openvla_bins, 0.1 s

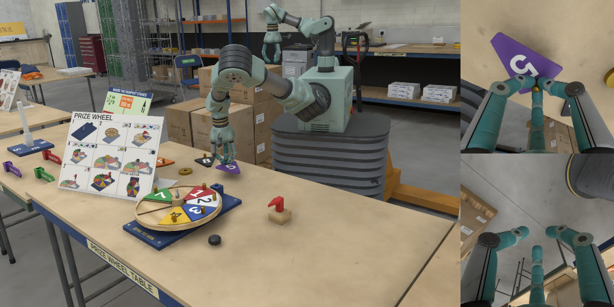R 230 -500 2072, 6 94 35, -52 33 -79, 30, tips 0 -23 147, 20 12 147, -20 12 147. L -17 27 1491, 11 89 45, -91 27 -31, 6, tips 0 9 145, 11 -6 146, -10 -5 146. Base. Camera 1404, -6 -93 -35

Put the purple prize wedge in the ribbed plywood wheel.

128 128 128 128 128 128 55 128 128 128 128 128 128 128 128 128 121 119 112 128 112 123 0 128 128 128 128 128 128 128 128 128 128 128 128
